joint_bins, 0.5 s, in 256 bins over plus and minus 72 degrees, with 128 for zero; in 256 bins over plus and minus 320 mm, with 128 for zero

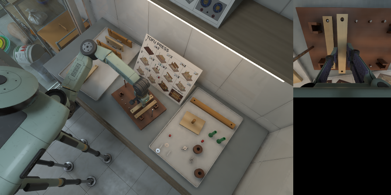R joints -8 107 85 112 72 88 97, 515 -341 71, -1 0 -100, 35 94 0, 23. Torso joints 615. Base. Camera 138 -581 1212, 34 19 -92, 49 -87 1

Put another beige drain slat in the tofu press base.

128 128 129 128 129 128 128 33 128 128 128 128
